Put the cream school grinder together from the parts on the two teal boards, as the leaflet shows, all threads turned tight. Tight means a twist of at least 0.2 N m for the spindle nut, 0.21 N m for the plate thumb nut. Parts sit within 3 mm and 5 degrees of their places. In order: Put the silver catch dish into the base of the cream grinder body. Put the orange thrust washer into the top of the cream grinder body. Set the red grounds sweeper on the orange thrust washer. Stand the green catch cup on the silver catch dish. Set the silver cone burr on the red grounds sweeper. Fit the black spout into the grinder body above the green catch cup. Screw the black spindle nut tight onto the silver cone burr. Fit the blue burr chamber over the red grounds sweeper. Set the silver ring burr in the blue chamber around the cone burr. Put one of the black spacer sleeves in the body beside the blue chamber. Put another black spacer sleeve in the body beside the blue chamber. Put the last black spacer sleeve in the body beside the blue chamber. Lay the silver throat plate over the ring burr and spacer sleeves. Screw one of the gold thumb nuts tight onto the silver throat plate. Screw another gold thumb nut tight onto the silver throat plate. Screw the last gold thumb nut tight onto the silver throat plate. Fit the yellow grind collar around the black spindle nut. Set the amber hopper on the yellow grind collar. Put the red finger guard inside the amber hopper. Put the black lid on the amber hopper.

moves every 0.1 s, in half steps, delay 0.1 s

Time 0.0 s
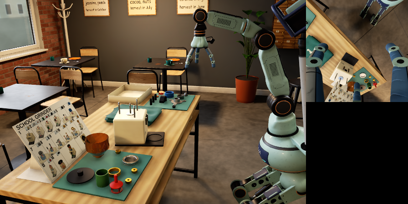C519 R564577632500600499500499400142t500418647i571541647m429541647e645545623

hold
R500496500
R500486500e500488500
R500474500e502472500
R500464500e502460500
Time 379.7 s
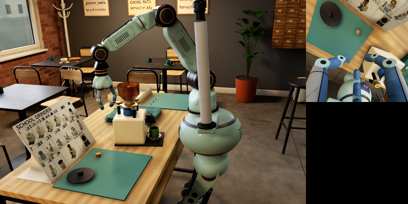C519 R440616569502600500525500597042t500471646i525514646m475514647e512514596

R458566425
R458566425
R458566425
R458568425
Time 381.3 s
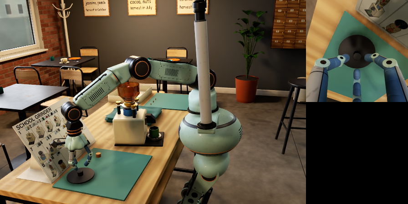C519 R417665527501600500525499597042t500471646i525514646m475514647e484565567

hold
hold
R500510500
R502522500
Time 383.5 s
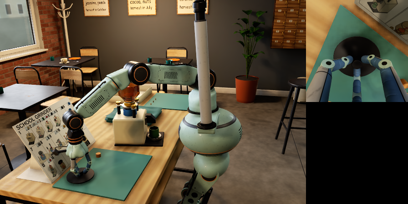C519 R417674527501600500525500597022t500481647i517510647m484509647e483571566

Rt500508496i490494494m512493494
Rt500516492i482489488m521488488
Rt500516493
hold
Rm518489489
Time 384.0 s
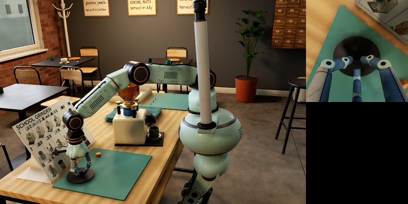C519 R417674527501600500525500597019t500482646i515509646m485509646e483571566

Rt500514493
Rm518488489
hold
R500490500
R500476500
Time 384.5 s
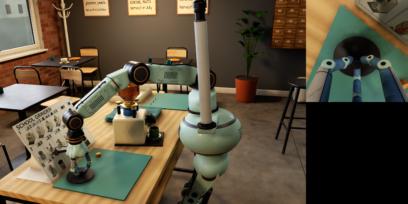C519 R417674527501600500525500597019t500482646i515509646m485509646e483571566

R503454504
R508430513
R513412524
R519402536t500516492i481489488m520487487
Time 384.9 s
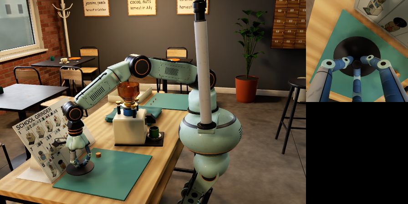C519 R418660529500600500525500597019t500482646i515509646m485509646e485558569

R524400545t500519490i478487486m522485485
R527404551t500520489i476486484m525484483
R529406555
R532408558
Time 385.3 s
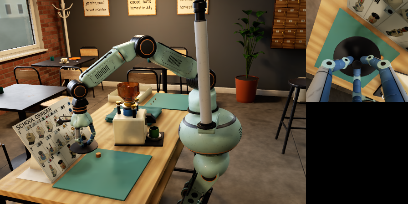C519 R424638540500600500525500597018t500482646i515509646m485508646e493538578

R532410558t500520489m524484483
R534410560
R535412564
R535412564
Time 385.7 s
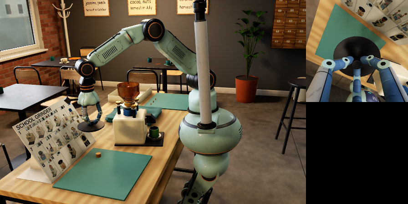C519 R431619553500600500525500597018t500482646i515509646m485508646e504522588

R535414564
R535418566
R538424572502502500500
R540428575
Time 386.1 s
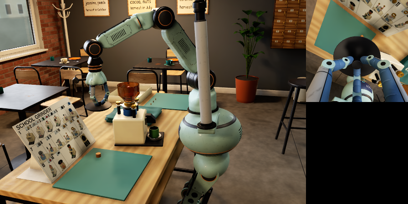C519 R439601568500600500526500597018t500482646i515509646m485508646e517511598

R543438579
R545446585
R548456592
R551468594
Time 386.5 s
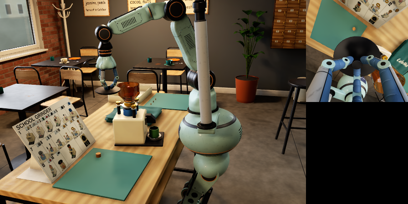C519 R449589587500600500526500597018t500482646i515509646m485508646e531504606

R551480596
R551490598
R549502594
R548510591
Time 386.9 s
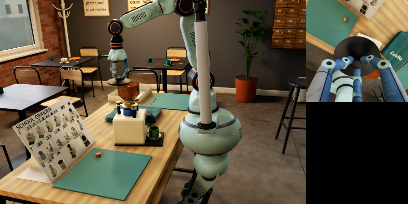C519 R460586608499600500526500597018t500482646i515509646m485508646e544500612

R540512575
R527510553
R514508530
R506504511i477485484m523483483
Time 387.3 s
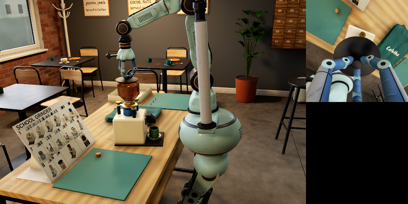C519 R467589620500600500526500597018t500482646i515509646m485508646e550499613

hold
hold
R500510500500500498500
R500520502
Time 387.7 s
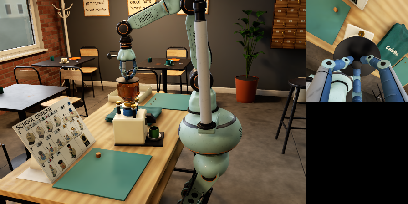C519 R467590620500600500526500597018t500482646i515509646m485508646e549499613

R500522502
R500520500
R500518500
R500514500
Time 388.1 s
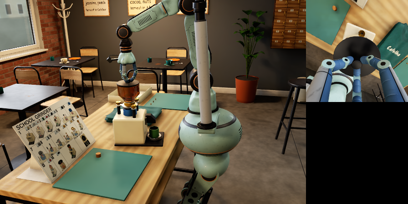C519 R467594621501600500526500597018t500482646i515509646m485508646e547499613

R500508500
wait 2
R500502500t500511495i488492493m512491493
Rt500501500i499500500m501500500
Rt500498500i502501500m498501500
Rt500496500i503502500m497502500
Rt500492500i506503500m493504500
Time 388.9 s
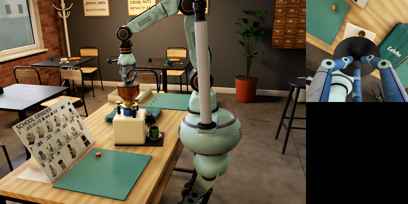C519 R467595621501600500526500597023t500480646i517510646m484510647e547499613

Rt500491500i507504500m492504500
Rt500495500m494503500
Rt500499500m498501500
R500492500
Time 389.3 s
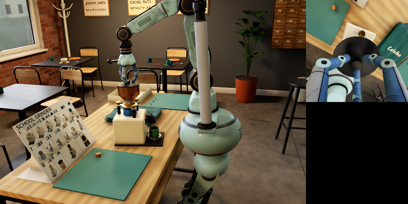C519 R467595621501600500526500597038t500472646i523513646m476513646e547499613

R500480500
R500464500t500487500i511506500m489507500
R500446500t500475500i521512500m478513500
R500434500t500471500i525514500m474515500
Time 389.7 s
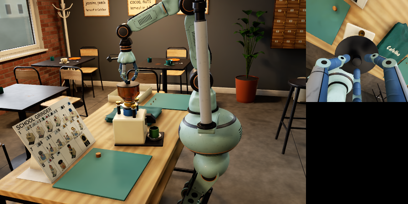C519 R467589621501600500526500597049t500467646i528516646m472516647e550499613

R500428500
R500436500i510506500
R500454500
R500472500m499501500
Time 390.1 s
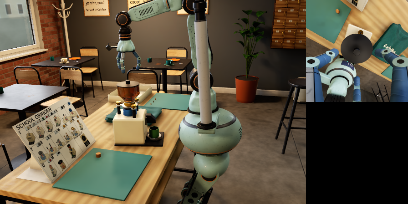C519 R467576621500600500526500597098t500443646i549528646m451528647e552499612

R500488500
hold
hold
hold
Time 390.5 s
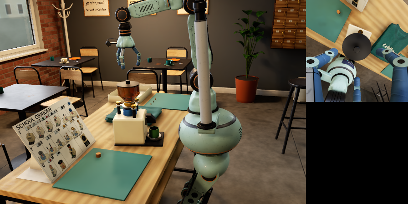C519 R467572621501600500526500597100t500442646i550529647m450529647e553499612

hold
hold
hold
hold
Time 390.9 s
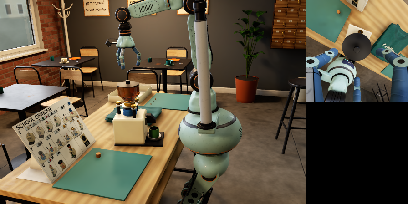C519 R467573621501600500526500597100t500442646i550529647m450529647e553499612

hold
hold
hold
hold
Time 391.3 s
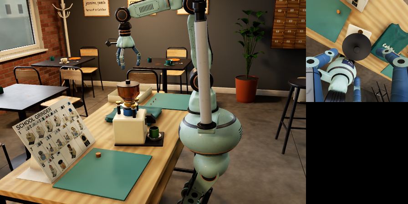C519 R467573621501600500526500597100t500442646i550529647m450529647e553499612

done
